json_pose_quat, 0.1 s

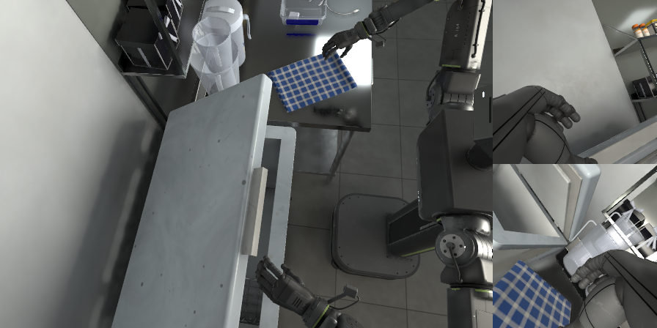R 377 -500 1060, 32 3 -95, 87 39 31, 60, tips 13 3 105, 18 75 106, 3 76 105, -10 76 102, -23 77 91. L 511 309 1290, 50 -59 -63, -74 10 -67, 46, tips 12 -10 105, 18 -69 105, 3 -69 105, -10 -69 102, -23 -71 92. Camera 494 359 2041, 15 -36 -92, -98 -14 -10
{"right": {"position": [0.377, -0.500, 1.060], "rotation": [0.127, 0.542, 0.824, 0.105], "gripper": 0.060, "thumb": [0.013, 0.003, 0.105], "index": [0.018, 0.075, 0.106], "middle": [0.003, 0.076, 0.105], "ring": [-0.010, 0.076, 0.102], "little": [-0.023, 0.077, 0.091]}, "left": {"position": [0.511, 0.309, 1.290], "rotation": [0.040, -0.521, 0.739, -0.426], "gripper": 0.046, "thumb": [0.012, -0.010, 0.105], "index": [0.018, -0.069, 0.105], "middle": [0.003, -0.069, 0.105], "ring": [-0.010, -0.069, 0.102], "little": [-0.023, -0.071, 0.092]}}

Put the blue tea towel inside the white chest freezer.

{"right": {"position": [0.348, -0.555, 1.031], "rotation": [0.065, 0.530, 0.842, 0.071], "gripper": 0.061, "index": [0.018, 0.076, 0.106], "ring": [-0.010, 0.077, 0.102], "little": [-0.023, 0.078, 0.091]}, "left": {"position": [0.524, 0.307, 1.275], "rotation": [0.042, -0.493, 0.732, -0.468], "gripper": 0.047, "little": [-0.023, -0.070, 0.092]}}
